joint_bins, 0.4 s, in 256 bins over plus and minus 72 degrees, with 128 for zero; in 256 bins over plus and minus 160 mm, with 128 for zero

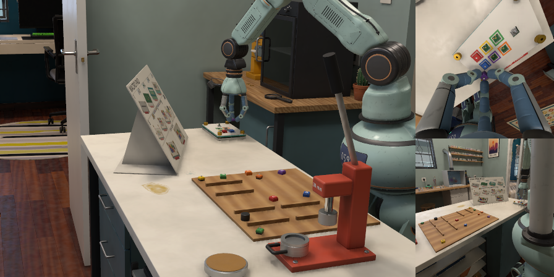R joints 56 42 93 9 42 99, 290 -452 75, 0 1 -100, -95 -32 0, 15, tips 0 -16 146, 12 7 147, -14 8 146. Torso joints 285. Base. Camera 1094 1587 590, -32 -91 -26, -95 32 2

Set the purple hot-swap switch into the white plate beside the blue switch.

130 137 118 128 129 134 1 128 128 128 128 128 128 128 128 128 128 128 128 128
